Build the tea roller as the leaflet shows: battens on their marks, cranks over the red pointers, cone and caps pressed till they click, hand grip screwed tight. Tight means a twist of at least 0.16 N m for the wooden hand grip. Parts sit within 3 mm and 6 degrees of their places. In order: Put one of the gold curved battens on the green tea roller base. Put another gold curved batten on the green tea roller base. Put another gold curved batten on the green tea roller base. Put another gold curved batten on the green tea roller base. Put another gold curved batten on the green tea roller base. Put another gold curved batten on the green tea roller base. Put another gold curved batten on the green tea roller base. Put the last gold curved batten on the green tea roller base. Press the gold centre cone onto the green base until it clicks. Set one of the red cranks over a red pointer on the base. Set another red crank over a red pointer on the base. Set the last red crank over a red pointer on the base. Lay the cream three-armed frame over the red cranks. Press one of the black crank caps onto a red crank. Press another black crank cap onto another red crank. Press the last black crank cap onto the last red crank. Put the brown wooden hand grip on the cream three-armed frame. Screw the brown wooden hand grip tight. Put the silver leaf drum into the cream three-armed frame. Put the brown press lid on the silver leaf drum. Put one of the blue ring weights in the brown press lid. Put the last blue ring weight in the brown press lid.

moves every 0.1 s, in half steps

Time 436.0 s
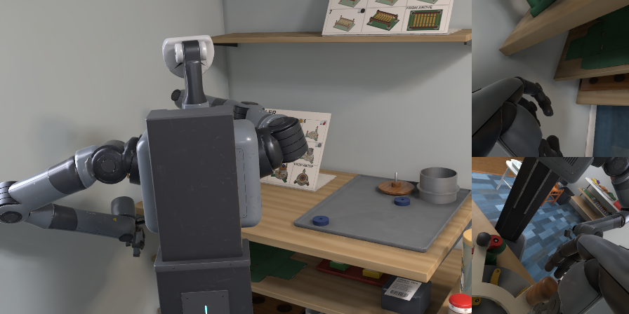C517 R454648708500600500472500404049t517514624i526579625m506579625r487540566e503598659 L406707667500600500509500400016t518476607i526431609m506456575r487460567e346626585

R503500501t500507500i499493500m500493500
Rt500512500i499487500m500488500
Rt500512500i499487500m500488500
Rt500511500i499486500m500487500
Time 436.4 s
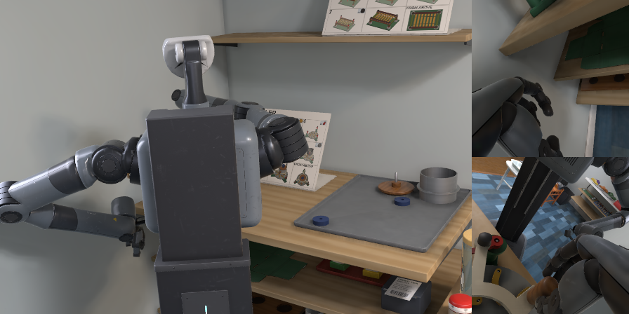C517 R454648708500600500472500404026t517525624i525566625m506568625r487540566e503598659 L406707667500600500509500400016t518476607i526431609m506456575r487460567e346626585

Ri499493500m500489500
Rt500506498i500495498m500497498
Rt501517494i499492496m500494495r500500498
Rt503527490i499487495m500490494r500500497
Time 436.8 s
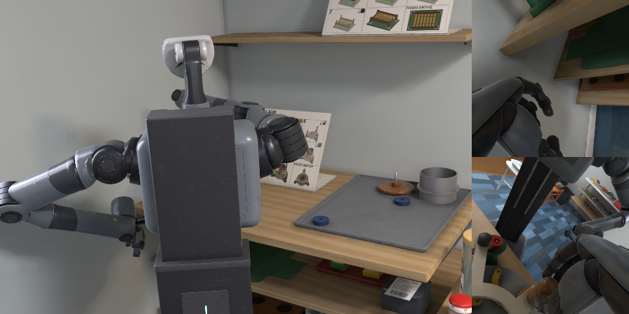C517 R454648708501600500472500404023t517526623i525565625m506566624r487540565e503598659 L406707667500600500509500400016t518476607i526431609m506456575r487460567e346626585

Rt503527491m500488495
Rt503526491i499484495m500487495r500500497
Rr500500497
R500500500500502500500i499485495
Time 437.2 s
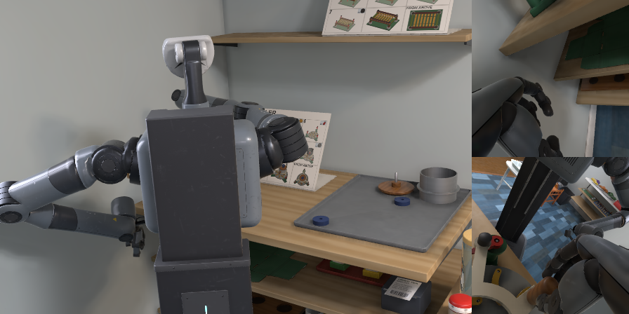C517 R454648708501600500472500404022t517526623i525564625m506566624r487540562e503598659 L406707667500600500509500400016t518476607i526431609m506456575r487460567e346626585

R498500501500526500500r500500497e547490512 Le499500498
R499504498500562500500
R504504498500588500500
R502504499498604501500r500501498
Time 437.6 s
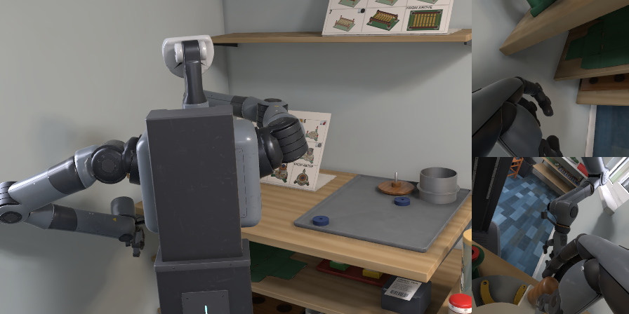C517 R453648709501600501430501429022t516527623i525564625m506566624r487540559e522597663 L406707667500600500509500400016t518476607i526431609m506456575r487460567e346626585

R503506501498612501500e638486488
R503506501500614500500
R503506501500608500500r500501499
R503506501498594501500
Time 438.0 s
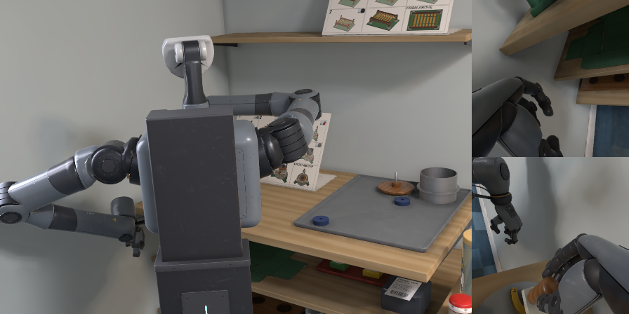C517 R453648709501600500400501503022t516527623i525564625m506566624r487542557e546592659 L406707667500600500509500400016t518476607i526431609m506456575r487460567e346626585

R504508503498582501500
R505508502500578500500e519440481
R505508502502576499500e509452486
R505510502499572498500e509496495
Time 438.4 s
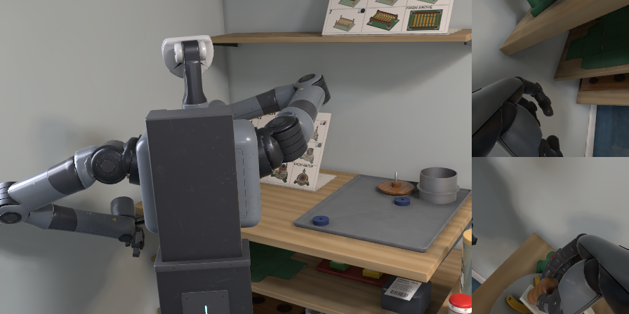C517 R453647709501600500418500557022t517527623i525564625m506566624r487542557e551580655 L406706667500600500509500400016t518476607i526431609m506456575r487460567e346626585

R505510502499576498500e505540506
R508510503499590498500e491548514
R508510503501606497500e463526519
R509510504500614496500e439508522
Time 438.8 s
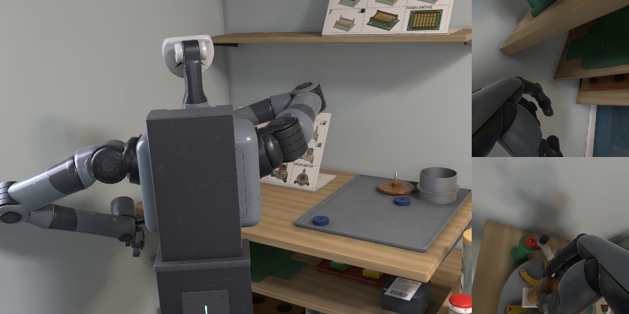C517 R453647709500600500474500597022t517527623i525564625m506566624r487542557e549587658 L406707667500600500509500400016t518476607i526431609m506456575r487460567e346626585

R511510503500616496500e420506523
R511510503500610496500e409504520
R512510501500598496500t502520494i499488496m500490496r500501499e416496512
R513508500500560496500t500507498i500496499m500497499r500501500e446494505
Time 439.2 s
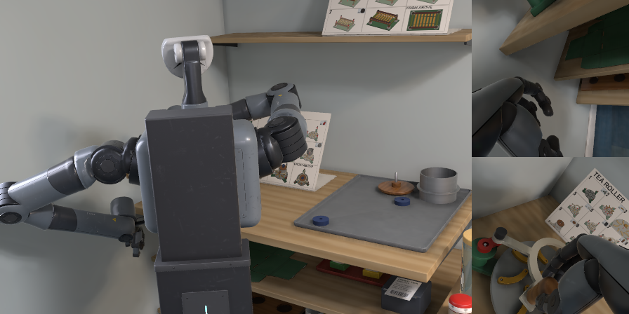C517 R453647710499600500547500588022t518526623i525564625m506565624r486543557e531587662 L406707667500600500509500400016t518476607i526431609m506456575r487460567e346627585

R512508501500522496500t499500500i500501500m500501500r500499500
R509506500t499500500i500502500m500502500r500499501
R507506501499494498500t499500500i500503500m500503500
R503504501500458500500t500500499i500502500m500504500
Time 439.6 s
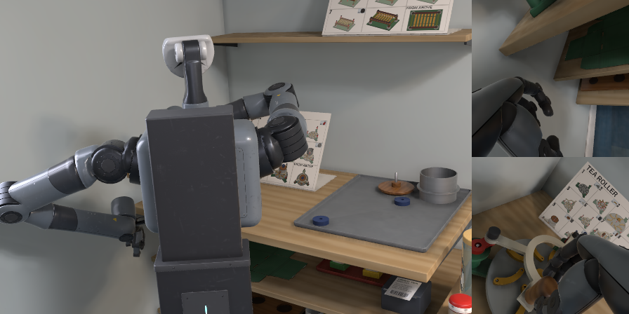C517 R454648710500600500545500589029t518522624i525567625m506567624r487542557e529586662 L406707667500600500509500400016t518476607i526431609m506456575r487460567e346626585

R503502501498420501500t500497499i501507500m500506500r500500501
R502500499498396501500t499491500i501512500m500511501r500499505e586492483
R499498498499388503500t499489500i501511500r500499505
R498498496500386504500t499494501r500499506e576502477
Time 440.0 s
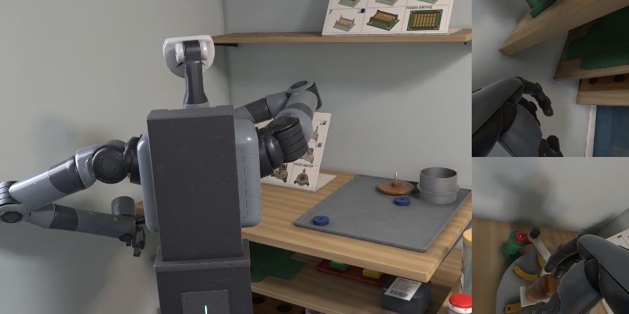C517 R454648709501600499471501596049t517513623i526578625m506578625r487541562e545585659 L406706667500600500509500400016t518476607i526431609m506456575r487460567e346626585

R496498497500388504500t500499500r500499505e554490479
R497498499500400504500m500501500
R498498501502414504500r500500502
R501498502501422502500
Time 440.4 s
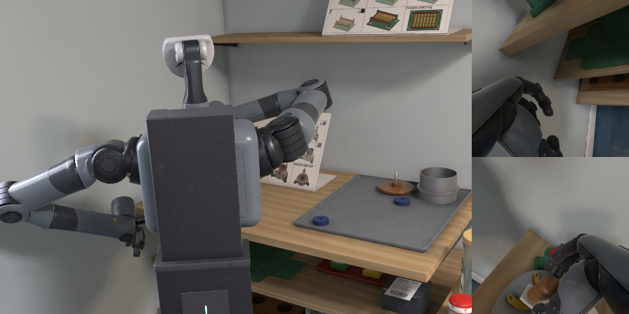C517 R453648709501600500415501552049t517514623i527580625m506579625r487540566e553584656 L406707667500600500509500400016t518476607i526431609m506456575r487460567e346626585

R500498500499424503500e488510506
R499498498499424503500
R497496499501422502500
R500498500500410500500
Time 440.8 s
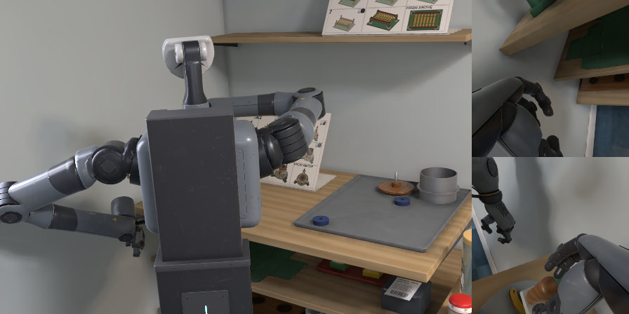C517 R453648709501600501400501496049t517514623i527580625m506579625r487540566e549590658 L406706667500600500509500400016t518476607i526431609m506456575r487460567e346627585

R500500500500396500500e415544528
R500500500498388501500
R499500498497386499500
R501500497499394498500e356500500
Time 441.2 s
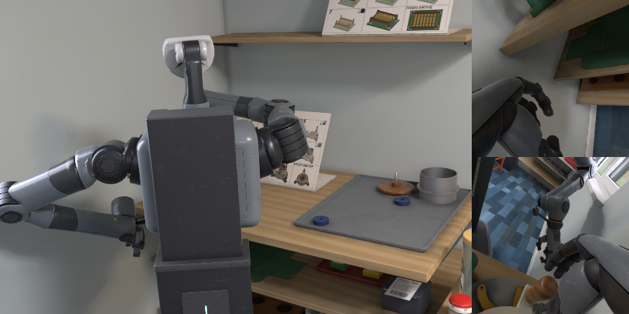C517 R453648709499600500436500423049t517514623i527580625m506579625r487540566e527598663 L406707667500600500509500400016t518476607i526431609m506456575r487460567e346627585

R502498499501408497500
R502498499501430497500
R501500497501464497500
hold
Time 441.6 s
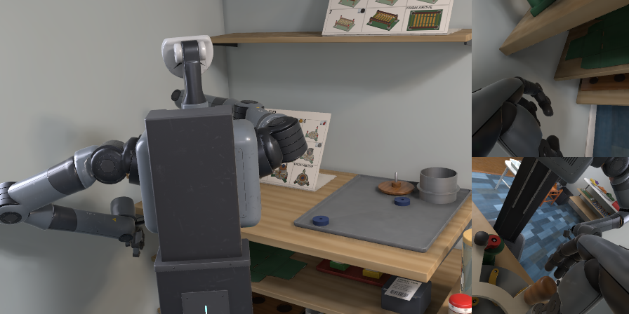C517 R453648708499600500472500404049t517514623i527580625m506579625r487540566e504597660 L406707667500600500509500400016t518476607i526431609m506456575r487460567e346627585

hold
hold
hold
hold
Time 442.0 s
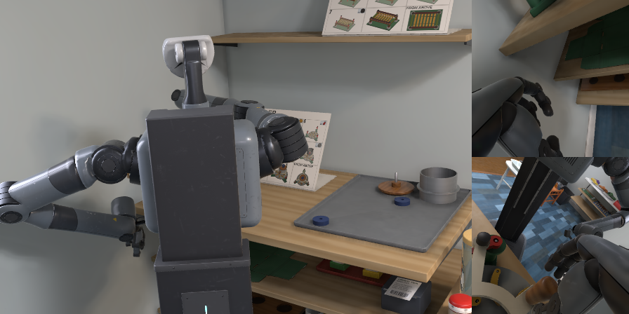C517 R454648708500600500472500404049t517514623i527580625m506579625r487540566e503597660 L406707667500600500509500400016t518476607i526431609m506456575r487460567e346626585

hold
hold
hold
R500500500498500501500t500503501i500497500m500497500
Rt500509501i499492500m500491500
